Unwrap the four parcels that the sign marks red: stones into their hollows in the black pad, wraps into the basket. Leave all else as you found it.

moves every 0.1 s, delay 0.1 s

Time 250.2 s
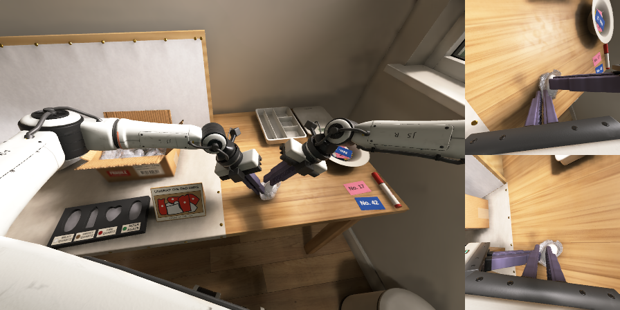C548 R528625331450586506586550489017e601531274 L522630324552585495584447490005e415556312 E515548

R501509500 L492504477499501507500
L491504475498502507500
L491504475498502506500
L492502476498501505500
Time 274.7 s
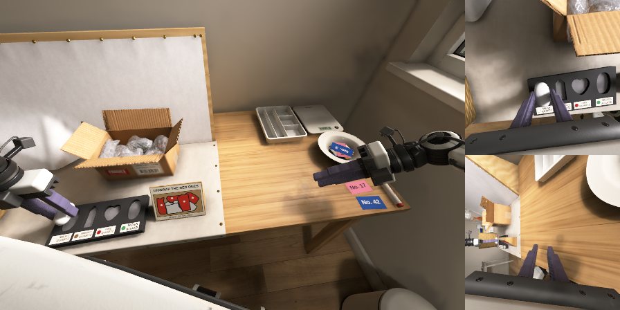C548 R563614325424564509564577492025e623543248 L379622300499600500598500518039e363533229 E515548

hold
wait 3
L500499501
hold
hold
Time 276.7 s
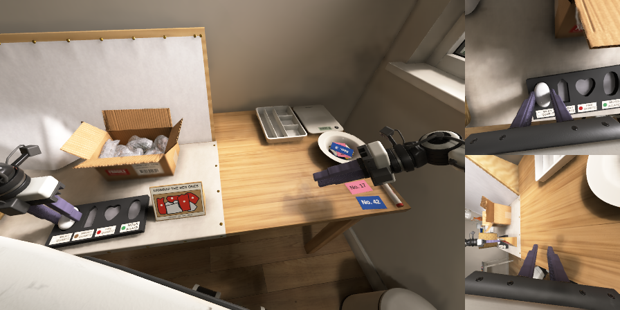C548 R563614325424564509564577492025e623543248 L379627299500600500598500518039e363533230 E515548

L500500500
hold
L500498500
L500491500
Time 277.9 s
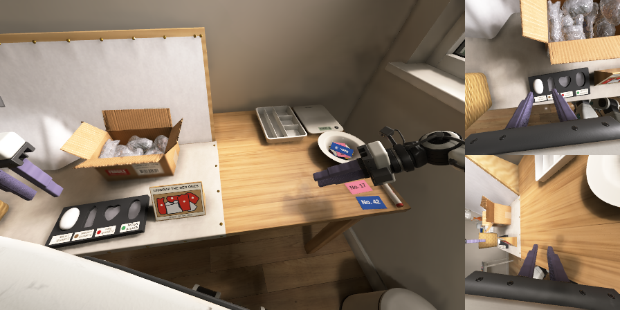C548 R563614325424564509564577492025e623544249 L384594303499600501599501516049e363534230 E515548

L513483545499501500500
L513495553
L512501554500501500500
L511503554
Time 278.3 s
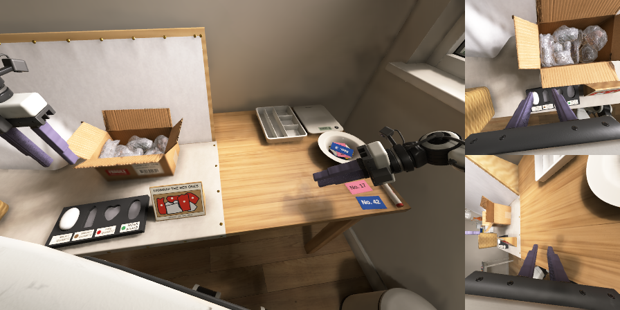C548 R563614325424564509564577492025e623544248 L389587323499600499599501515049e363535251 E515548

L510503553
L509503548501501500500
L508503539
L504502523
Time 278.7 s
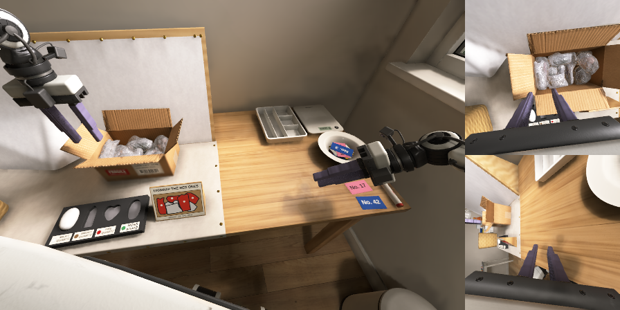C548 R563614325424564509564577492025e623543248 L393588344500600499599500514049e369537273 E515548

hold
hold
hold
hold
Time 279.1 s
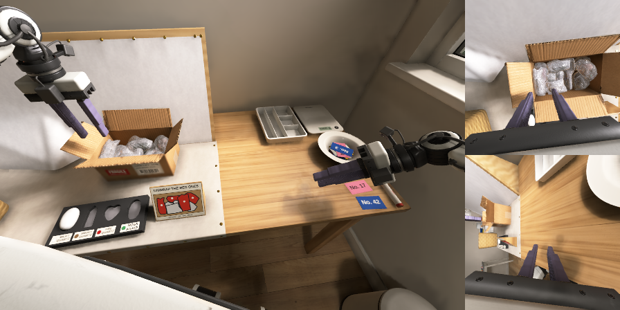C548 R563614325424564510564577492025e623544249 L394589348500600500599500514049e372538278 E515548

hold
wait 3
L500510500499501505488
L500519499499503511500
L500525499499504515500
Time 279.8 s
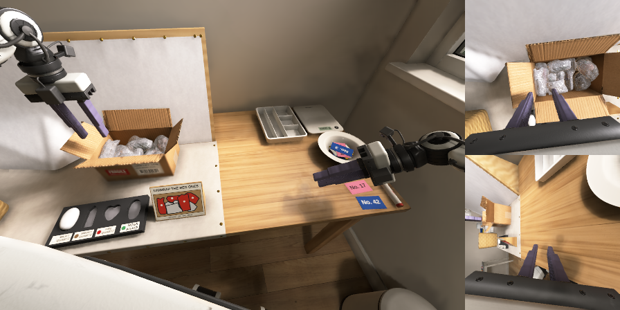C548 R563614325424564510564577492025e623544249 L394590348497600500599503513049e372538279 E515548

L500528499499504516500
L500528500499503514500
L499525500499503511500e506504509
L498521500499502507500e504501506
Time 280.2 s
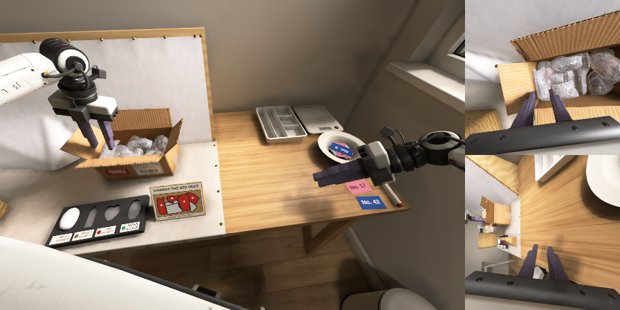C548 R563614325424564509564577492025e623544249 L394602348474597499596526507037e375541283 E515548

L499516500
L499512500
L500510499
L501508500
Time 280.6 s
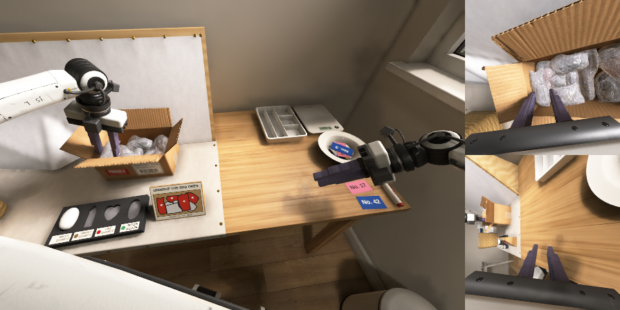C548 R563614325424564509564577492025e623543248 L393609348468595498595532505037e376542285 E515548

L502506500
L501504500
hold
hold
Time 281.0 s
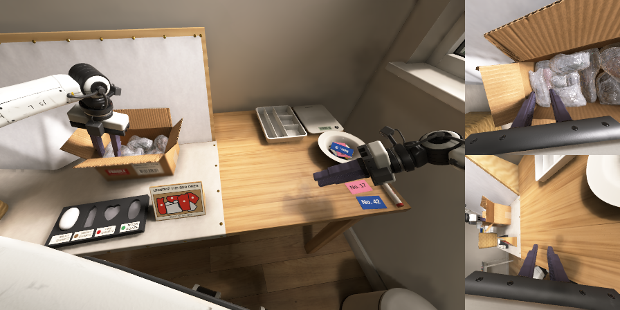C548 R563614325424564510564577492025e623543249 L393612348468595498595532506037e376542285 E515548

hold
hold
L500502500
L500504500500500499497
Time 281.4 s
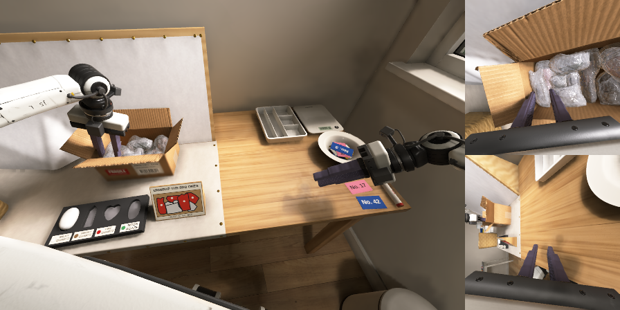C548 R563614325424564510564577492025e623543249 L393612348468595498595532505037e376542285 E515548

hold
R500500500 L500502500500500500497
hold
hold
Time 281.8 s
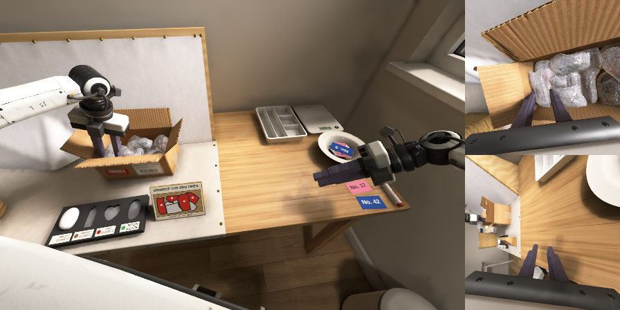C548 R563614325424564509564577492025e623543249 L393612348468595498595532506037e376543285 E515548

L500501500500500500497
hold
L500500500500500500497
hold
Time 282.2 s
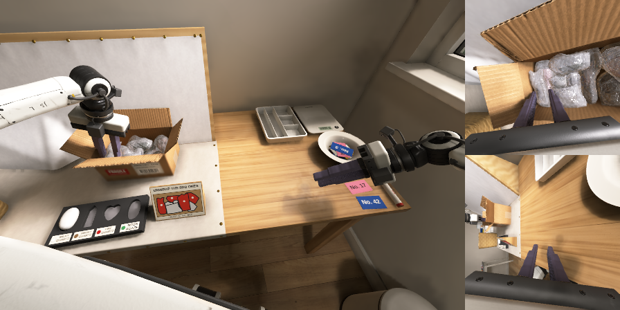C548 R563614325424564509564577492025e623543248 L393613348468595498595532506032e376543285 E515548

L500500501500500499497
hold
L500501500500500500497
hold
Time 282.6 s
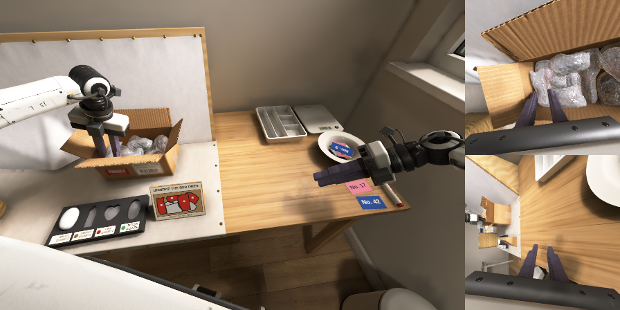C548 R563614325424564510564577492025e623543248 L393613348469595498595531506027e376543285 E515548

L500501500500500500497
hold
L500500500500500500497
hold
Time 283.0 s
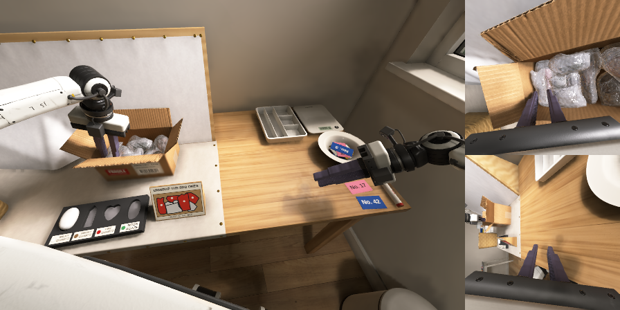C548 R563614325424564510564577492025e623543248 L393613348468595498595532506023e376543285 E515548

L500500501500500500497
hold
L500501500500500499497
hold
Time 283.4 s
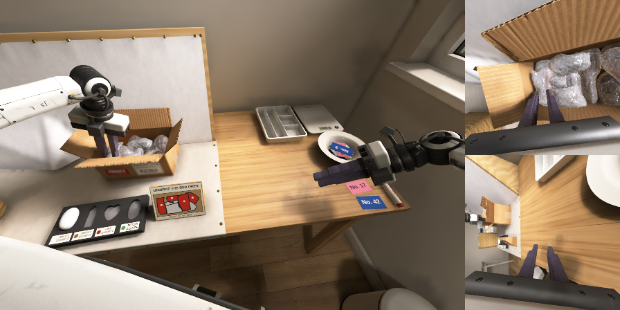C548 R563614325424564509564577492025e623543248 L393612348468595498595532506020e376543285 E515548

L500501500500500500497
hold
L501500500500500500497
hold
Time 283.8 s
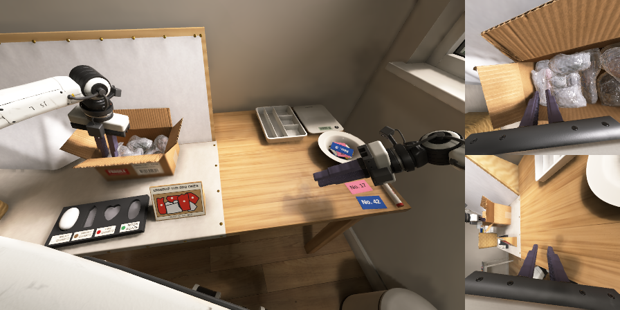C548 R563614325424564509564577492025e623543248 L393613348468595498595532506017e376543285 E515548

L500501500500500500497
hold
L500501500500501500497
hold
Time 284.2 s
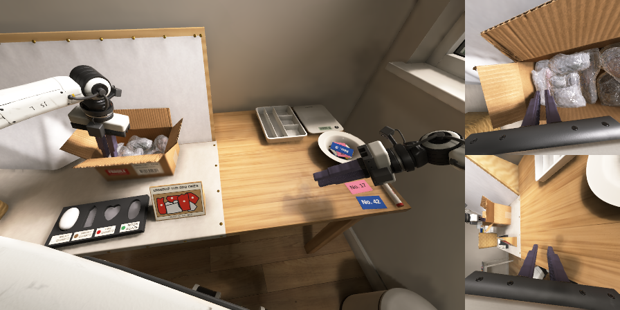C548 R563614325424564509564577492025e623543248 L393613348468595498595532506012e376543285 E515548

L499500500500500500497
hold
hold
L500501501
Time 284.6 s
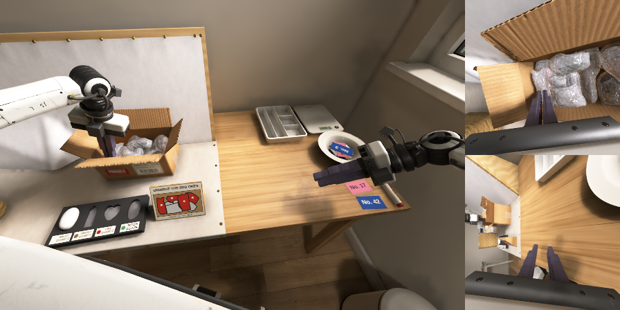C548 R563614325424564509564577492025e623543248 L393612347468595498595532506004e376543285 E515548

L500501501500500499497
hold
hold
L501495500e502494503
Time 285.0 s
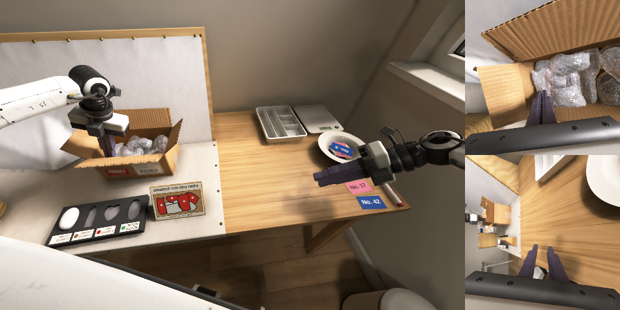C548 R563614325424564509564577492025e623543248 L393613348469595498595531505002e376543284 E515548

L503490501
L504486502
L504482502500500499500
L505474502500500496500
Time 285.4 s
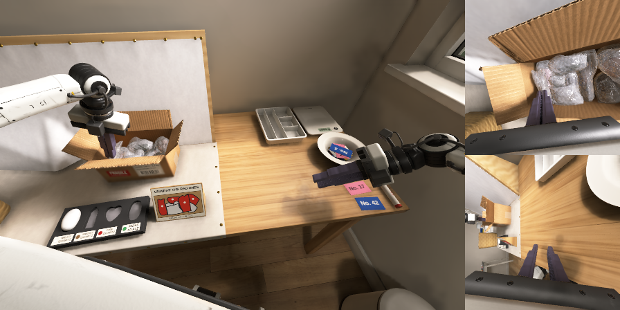C548 R563616324424564509564577492025e623544249 L394611348469595498595531506002e376542285 E515548

L505469501500500492500
L505467501500500490500
L505468502500500490500
L505471501500500492500
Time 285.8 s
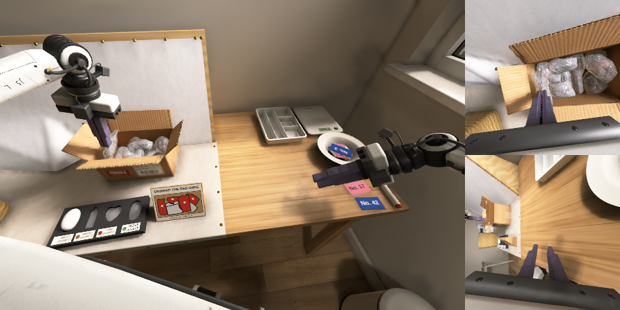C548 R563615324424564509564577492025e623544249 L396598349479598499598521506002e375540284 E515548

L504477501500500494500
L502487501500500496500
hold
hold
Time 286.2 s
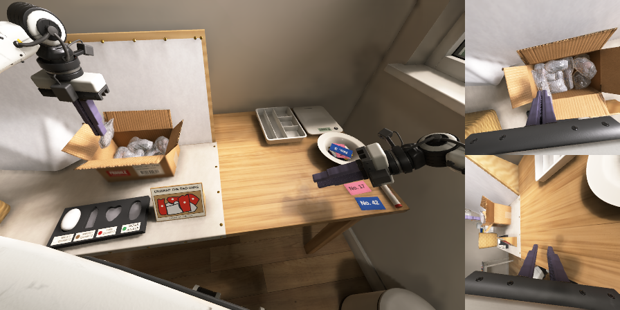C548 R563615325424564509564577492025e623544249 L398588349489599499599511506002e375538283 E515548

hold
L509492499500500499500
L519484497500500498500
L527479497500501497500
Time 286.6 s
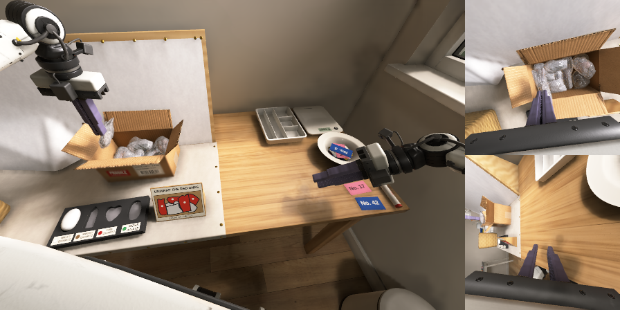C548 R563615324424564509564577492025e623544249 L399587349490599499599510506002e375537284 E515548

L531478496500501497500
L537480495500501496500
L541485494499501496500
L545491494499502495500
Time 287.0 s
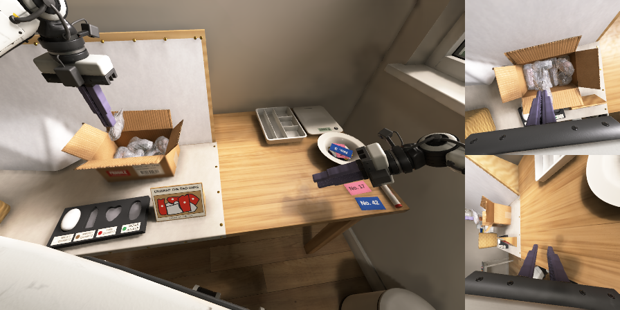C548 R563615324424564509564577492025e623544249 L413577348494600500600506504002e378536288 E515548

L548496494500502495500e512492512
L549499494500501495500e512490512
L549499493500501495500e514495514
L549500493499502494500e515499514
